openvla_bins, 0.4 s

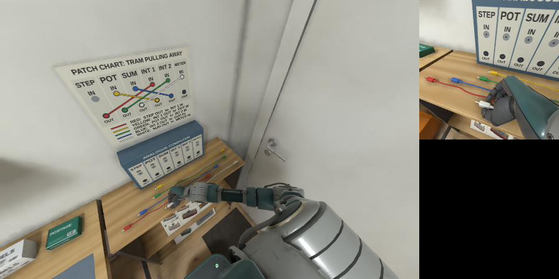R -192 318 699, -44 82 37, -58 -58 58, 8, tips 16 30 124, 15 63 125, 6 44 75, -10 41 66, -22 40 59. Base. Camera 735, 0 -70 -71

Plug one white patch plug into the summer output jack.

128 127 128 128 128 128 10 128 131 128 129 125 128 128 128 128 128 128 128 128 128 128 128 128 128
